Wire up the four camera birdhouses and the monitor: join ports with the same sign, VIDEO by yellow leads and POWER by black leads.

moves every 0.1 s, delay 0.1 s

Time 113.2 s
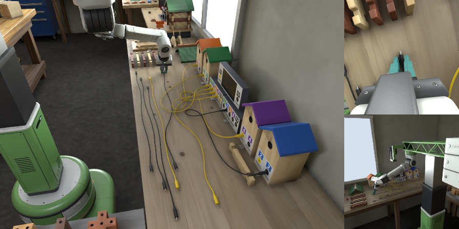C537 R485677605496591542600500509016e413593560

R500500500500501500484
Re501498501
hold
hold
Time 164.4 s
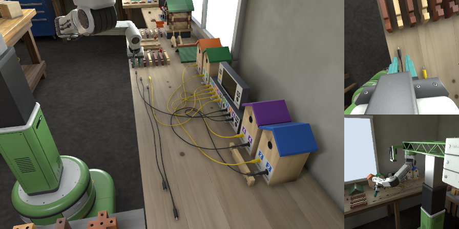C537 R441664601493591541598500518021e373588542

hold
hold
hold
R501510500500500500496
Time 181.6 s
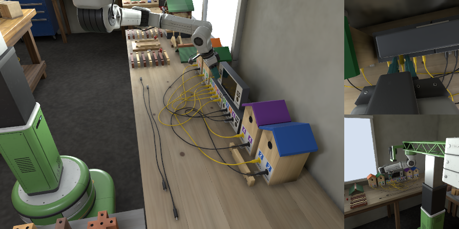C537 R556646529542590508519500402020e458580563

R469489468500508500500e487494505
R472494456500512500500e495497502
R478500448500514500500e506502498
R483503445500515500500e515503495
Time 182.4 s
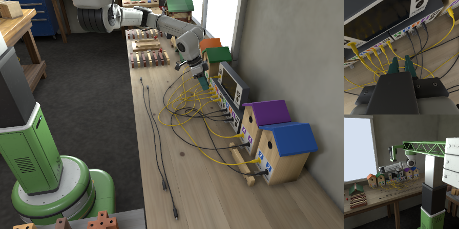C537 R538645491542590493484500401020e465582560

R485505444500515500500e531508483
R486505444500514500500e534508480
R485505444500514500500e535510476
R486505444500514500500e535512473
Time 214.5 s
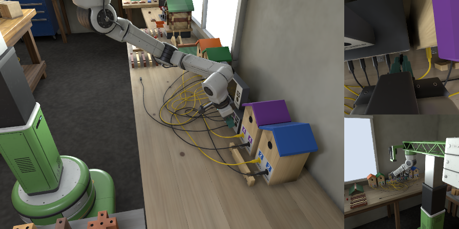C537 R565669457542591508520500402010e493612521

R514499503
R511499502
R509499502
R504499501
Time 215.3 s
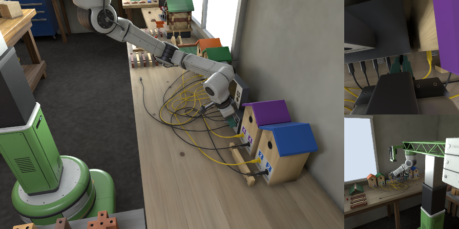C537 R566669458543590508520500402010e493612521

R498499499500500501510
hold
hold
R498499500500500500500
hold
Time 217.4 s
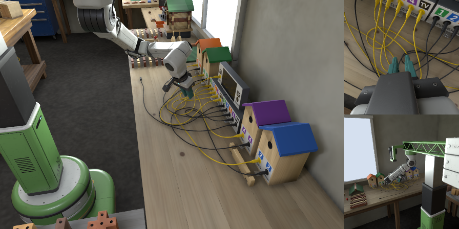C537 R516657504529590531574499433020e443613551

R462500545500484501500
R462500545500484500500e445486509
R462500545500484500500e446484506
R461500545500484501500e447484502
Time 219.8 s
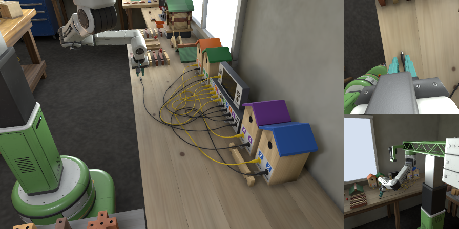C537 R450673581491591541598500521017e376600538

R501513500
hold
hold
R499500500500500500484
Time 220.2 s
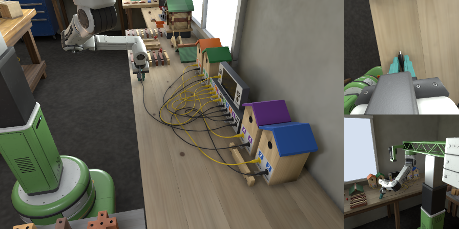C537 R450677581491591541598500521016e377601538

hold
hold
hold
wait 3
R503483498500503500500e497488506
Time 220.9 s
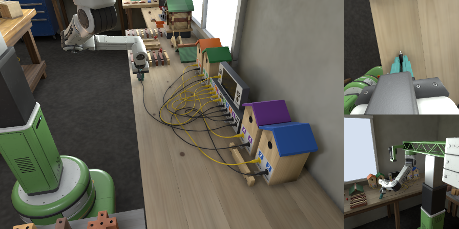C537 R450677581491591541598500521010e377601538

R506466495500506500500
R511455489500510500500
R517455482500513500500
R525462474500515500500e505481514
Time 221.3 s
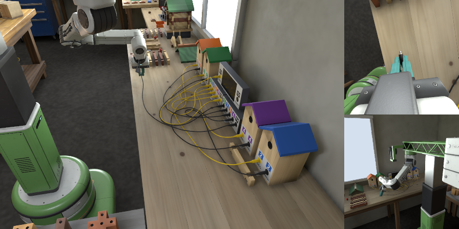C537 R453663578496591542599500510010e375593542

R532473467500516500500e513489517
R536484462500516500500e521498517
R537491460500516500500e527505517
R538495459500516500500e532508517
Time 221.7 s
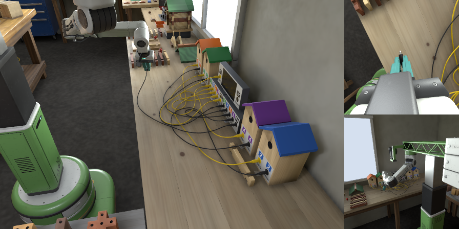C537 R467653564506590542599500487010e383591549

R539496459499516500500e537510517
R539495458499515500500e541511516
R538496458500515500500e545512515
R538496458500516500500e548512513
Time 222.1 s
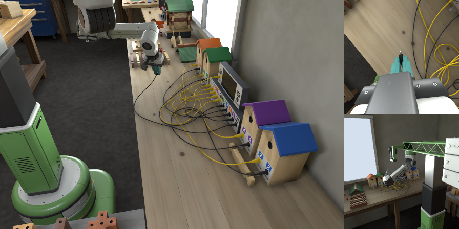C537 R483651546515591539594500465010e400595556

R538495459500516500500e550511511
R538495459500516499500e553510507
R538496458500516499500e555510504
R538496458500516500500e557510500
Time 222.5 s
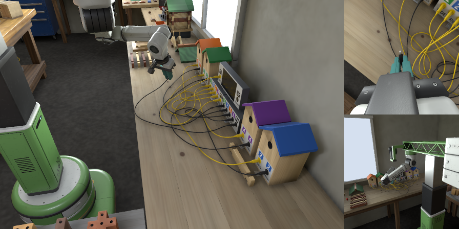C537 R499649529524591535583500444010e422600559

R538495458500515500500e557508497
R538495458500515499500e556506494
R538496458500516499500
R538495458500516500500
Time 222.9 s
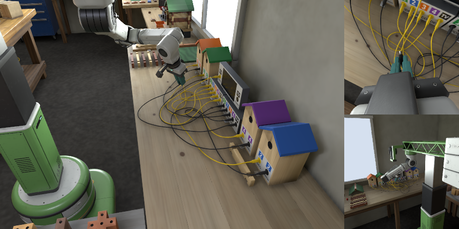C537 R515648511531590529568500427010e447603557

R537495458500516500500
R537495458500516499500e550497483
R537496458499516499500e548494481
R538496458499516500500
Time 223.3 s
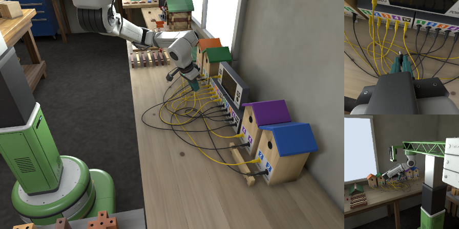C537 R531646493537590521550500413010e468602550

R539497460500516500500
R542499464500515499500
R544501469500515499500
R541502480500512499500e526491485
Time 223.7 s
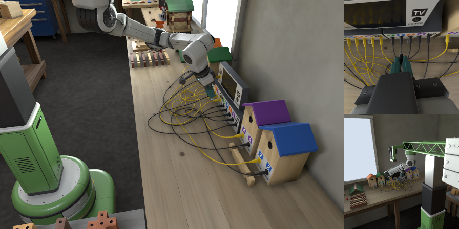C537 R548645477540591512529500404010e485600540

R535502492500507499500e517492490
R521501499499503499500e508496495
hold
hold
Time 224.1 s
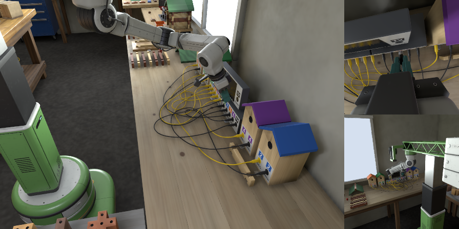C537 R560646473542590508520500402010e490598538

R500499501500500500500
hold
R504500501
R511501503500500501500
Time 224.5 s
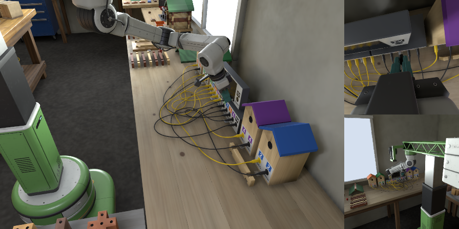C537 R560646473542590508519499402010e490598538

R514501504
R512500503
R510500502
R509500501
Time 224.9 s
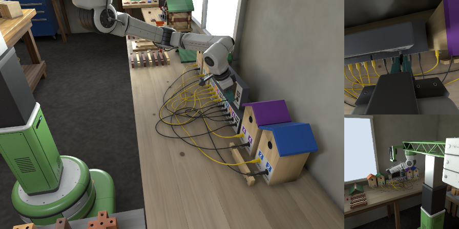C537 R566646475541591508519500402010e492597536

R511500503
R514500504
R515500504
hold
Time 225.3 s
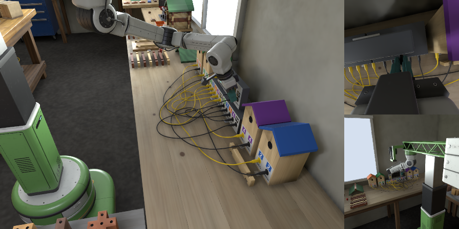C537 R568647475539592507519500402010e493597535

R507499502
R501499501
R497499501
hold
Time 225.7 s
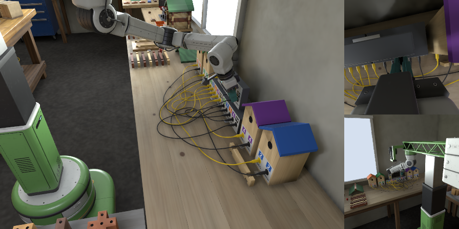C537 R568647475540591508519500402010e492597535

hold
R498499500500500501510
hold
hold
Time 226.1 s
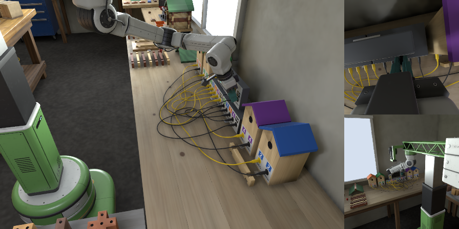C537 R568647475541591507519499402010e492598536

hold
hold
hold
R497498500500500500507e501496501
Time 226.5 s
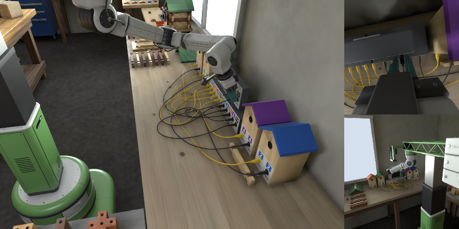C537 R567646475541591507519499402020e492598536

R486489498e498494505
R474480495500500500509e495493509
R464473492
R459470492501500500504
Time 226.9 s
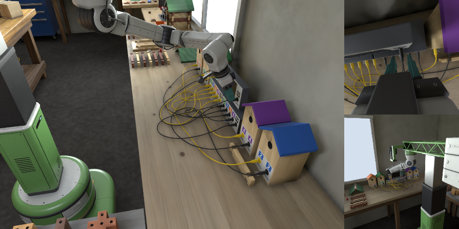C537 R560641473541591507519499402036e490595539

R455470492
R454474491500499500500e498492507
R457484491500499500500e501484509
R462494492500500500500e502485505
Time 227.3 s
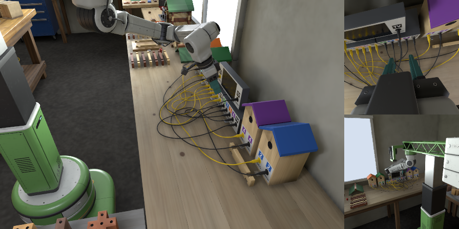C537 R541629470542591508520499402040e489591542

R477499495e501492503
R491501498e500499501
hold
hold
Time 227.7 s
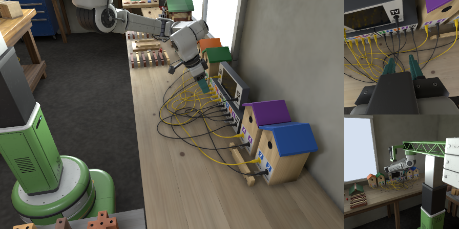C537 R533629468542591508520500402040e489589543

hold
hold
hold
hold
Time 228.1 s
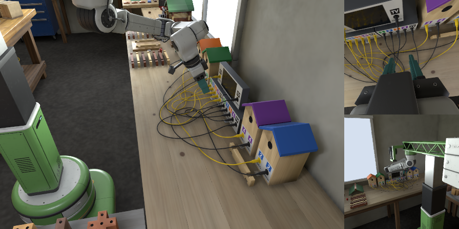C537 R533629468542591508519500402040e489589543

hold
hold
hold
hold
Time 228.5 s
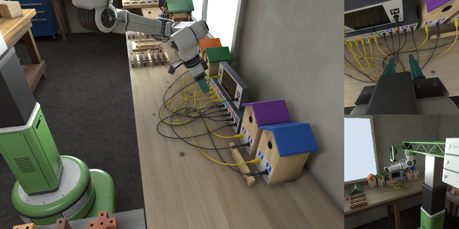C537 R533629468542591508519500402040e489589543

done
